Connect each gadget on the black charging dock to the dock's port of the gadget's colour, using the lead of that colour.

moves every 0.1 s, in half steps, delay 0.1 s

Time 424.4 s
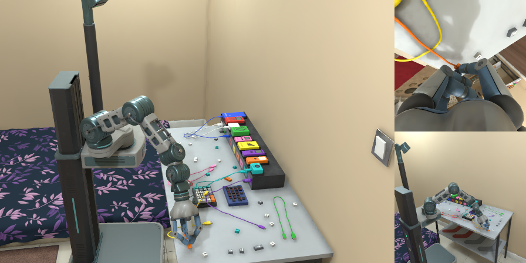C528 R498773539517587453529450418000t500521628i509500653m500481596r491500653e448666601

R500520500
R500518500
R500510500
hold
hold
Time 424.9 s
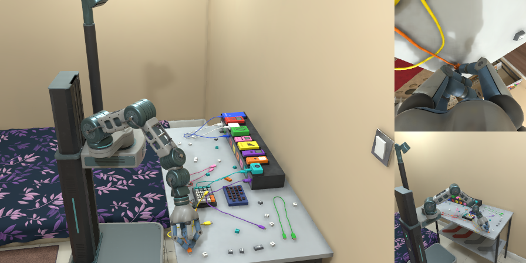C528 R498778539517587453529450418000t500521628i509500653m500481596r491500653e450668600

Ri508500500r492500500
hold
Ri508500500r492500500
Ri512500502r488500502
Ri507500503r493500503
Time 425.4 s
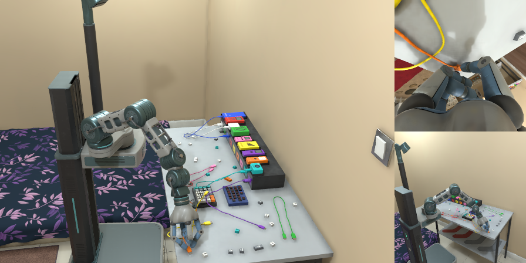C528 R498778539517587453529450418000t500521628i516500653m500481596r484500653e450668600

Ri503500504r496500504
Ri499500503r500500503
hold
Ri499500501r501500501
hold
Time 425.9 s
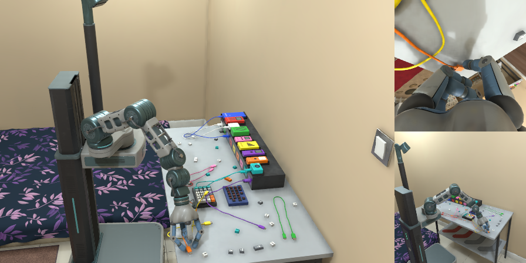C528 R498778539517587453529450418000t500521628i520500657m500481596r479500657e450668600

hold
R501478502
R502456504500498500500
R502442510500488500500e469468514
R506440519501476502500
R510436533503462501500
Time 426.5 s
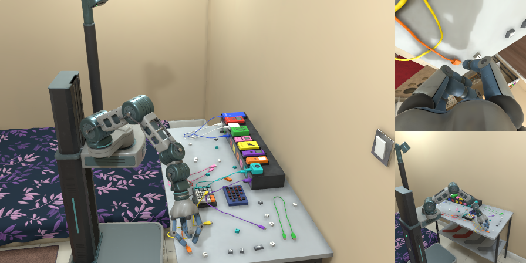C528 R499768540520587454534450420000t500521628i520500657m500481596r480500657e444661603

R516438545503450503500
R513442549503444503500
R513452553503440503500
R511464550503440503500
R510472551503440503500e469492499
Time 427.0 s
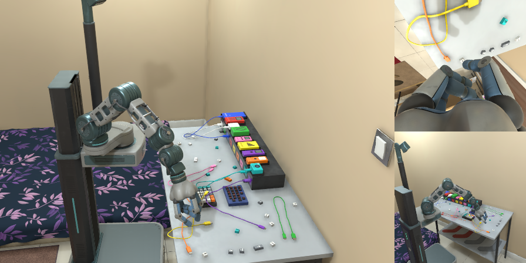C528 R503754553536588470568453444000t500521628i520500657m500481596r480500657e433651607

R507478550504440505500
R508480551503440503500
R508484551503442503500
R508486551502442504500
R506484552502440504500
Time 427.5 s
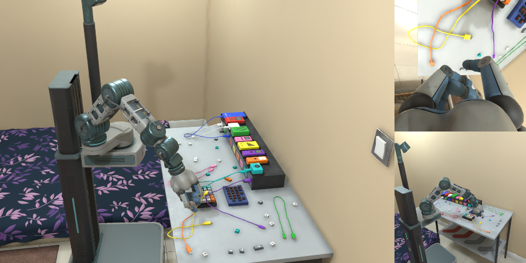C528 R505748567543590493589457487000t500521628i520500657m500481596r480500657e428650606

R504486553502440504500
R502488554501442502500
R501492561501442502500e505508498
R496494570500442500500e503508503
R492496578502442499500
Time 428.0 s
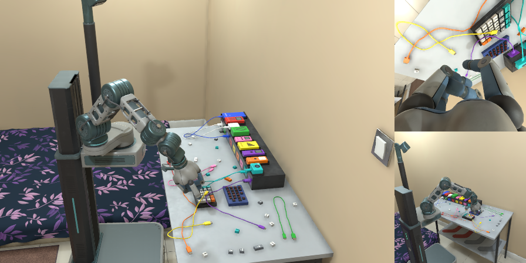C528 R505745581539591514586459531000t500521628i520500657m500481596r480500657e429650605

R487498583503440497500
R485502584503440497500
R483504584504442498500
R484506586504442500500
R483510584506442499500
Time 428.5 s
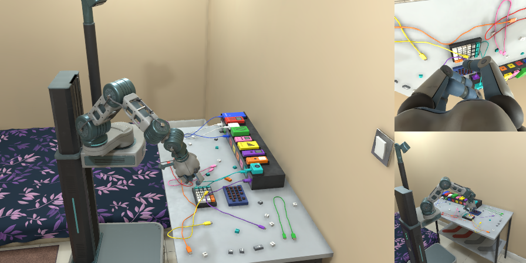C528 R501745606526590535553456573000t500521628i520500657m500481596r480500657e432650608

R482514583505444498500e520516511
R480516582505450498500e520516515
R477518581504456500500
R479524580504464500500
R476526579504472500500
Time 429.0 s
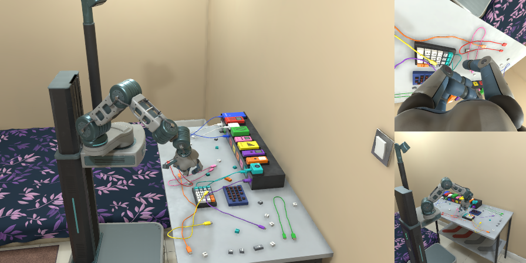C528 R496749628507588547514452587000t500521628i520500657m500481596r480500657e437652612

R472530579506476499500
R474534578504476500500
R475536577504476500500
R475534575504476500500
R476538568504480500500
